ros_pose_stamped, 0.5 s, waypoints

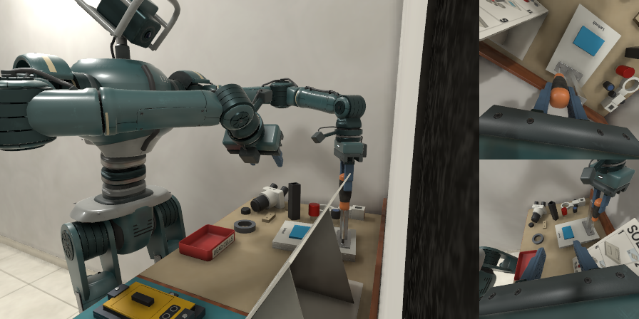R 438 89 294, -19 79 -59, 97 24 1, 54. L 552 315 202, 0 0 -100, -54 84 0, 29. Base. Camera 793 -459 418, -61 77 -18, 79 62 -2
right_pose: {position: {x: 0.4385, y: 0.0889, z: 0.2942}, orientation: {x: -0.546, y: -0.704, z: -0.284, w: 0.355}}
right_gripper: {position: 0.0544}
left_pose: {position: {x: 0.5516, y: 0.3145, z: 0.2022}, orientation: {x: -0.279, y: 0.960, z: 0.001, w: 0.002}}
left_gripper: {position: 0.0287}
base: {forward: 0.0000, left: 0.0000, turn_left: 0.000}

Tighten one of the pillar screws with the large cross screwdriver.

right_pose: {position: {x: 0.4384, y: 0.0889, z: 0.2944}, orientation: {x: -0.546, y: -0.704, z: -0.284, w: 0.355}}
left_pose: {position: {x: 0.5521, y: 0.3135, z: 0.2094}, orientation: {x: -0.621, y: 0.783, z: -0.001, w: -0.001}}
left_gripper: {position: 0.0014}
base: {forward: 0.0000, left: -0.0001, turn_left: 0.000}
